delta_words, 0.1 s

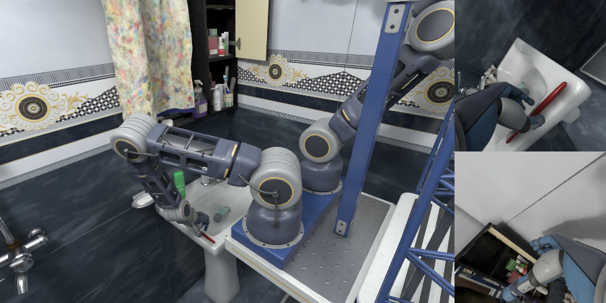R 242 -118 1013, -94 1 35, 35 25 90, 81, tips 13 -10 103, 18 89 104, 3 90 105, -11 90 102. L -120 759 738, -5 100 3, -59 0 -81, 14, tips 13 -22 104, 12 -59 105, 6 -37 61, -9 -34 54. Camera 1572, -1 47 88, 100 2 0

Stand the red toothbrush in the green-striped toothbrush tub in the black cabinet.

R right 0 tipaway 0 L right 0 tipaway 0 close 5t500497500i500504500m500500501r500500501
